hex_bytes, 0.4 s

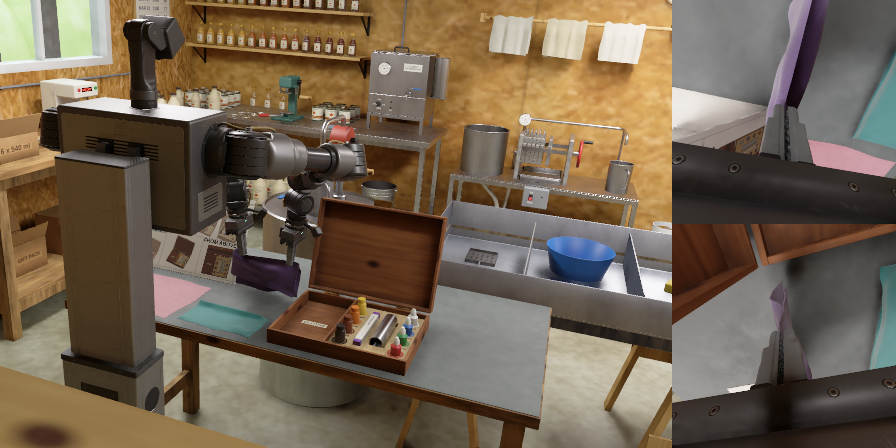R -102 788 1904, -10 99 3, -35 0 -94, 2. L -265 787 1964, 13 99 -4, -34 1 -94, 2. Base. Camera 924, 2 32 95, 100 -6 0

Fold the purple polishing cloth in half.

81A8A58E88968157F4FFD7D48A28E589380D818FAB800800800
